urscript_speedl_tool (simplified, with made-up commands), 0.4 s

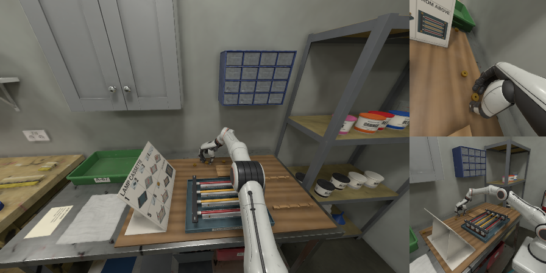R 16 643 823, -2 100 1, -81 -2 58, 31, tips 21 41 177, 34 93 178, 9 93 178, -14 57 94, -31 56 85. Base. Head -5 28. Camera 680, 0 47 89, 100 0 0

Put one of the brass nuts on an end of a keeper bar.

speedl(in_tool([-0.002, 0.001, 0.002, 0.00, 0.00, 0.00]), a=5)
rq_move(220)
set_thumb([0.000, 0.012, 0.000])
set_index([0.000, -0.012, 0.000])
set_middle([0.000, -0.012, 0.000])
set_ring([0.000, 0.000, 0.000])
set_little([0.000, 0.000, 0.000])
set_base([0.000, 0.000, 0.000])
set_head([0.00, 0.00])
